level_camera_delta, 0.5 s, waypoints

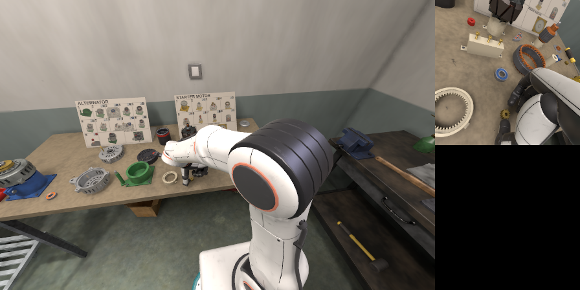R -134 650 465, -8 98 -17, 43 18 88, 18, tips 24 39 155, 24 95 157, 9 62 106, -15 57 94, -31 55 85. Base. Camera 655, 0 66 75, 100 0 0

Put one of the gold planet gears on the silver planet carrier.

R500504499500500500493t500505500i500494499m500500500r500500500l500500500
